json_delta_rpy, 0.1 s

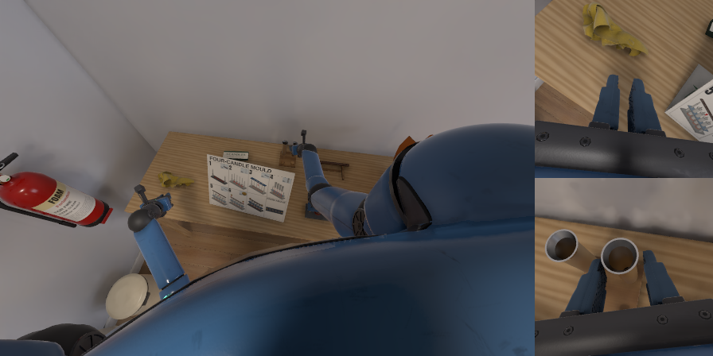R 670 -437 894, 70 -12 -71, -17 -99 0, 45. L 550 276 1013, 70 -6 -71, -8 -100 0, 16. Base. Camera 92 -25 1739, 46 -18 -87, -37 -93 0

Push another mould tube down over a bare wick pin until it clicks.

{"right": {"position": {"x": 0.2, "y": -0.1, "z": -0.5}, "grip": 0.10}}
